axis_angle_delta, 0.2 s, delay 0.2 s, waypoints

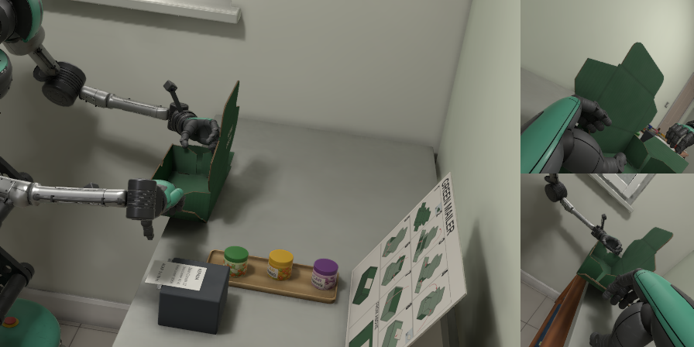R 554 -292 96, 1 37 -93, 4 93 38, 49, tips 15 15 124, 21 79 125, 4 79 125, -12 80 122, -27 81 110. L 567 105 87, -3 -99 -13, -93 7 -35, 45, tips 20 -20 124, 21 -80 125, 4 -80 125, -10 -83 121, -27 -84 109. Base. Camera 841 -1755 975, -6 89 -45, 99 12 11

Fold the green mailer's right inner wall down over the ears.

right position: 0.2 -0.4 -0.5; rotation: -0.75 0.41 0.52 0.4; gripper: 4.9; thumb: 0.0 0.0 0.0; index: 0.0 0.0 0.0; middle: 0.0 0.0 0.0; ring: 0.0 0.0 0.0; little: 0.0 0.0 0.0
left position: 0.0 -0.1 -0.9; rotation: 0.33 0.94 0.04 0.5; gripper: 5.1; thumb: -0.6 0.6 0.0; index: 0.0 0.0 0.0; middle: 0.0 0.0 0.0; ring: -0.3 0.2 0.0; little: 0.0 0.1 0.0
base: 0.0 0.0 0.0
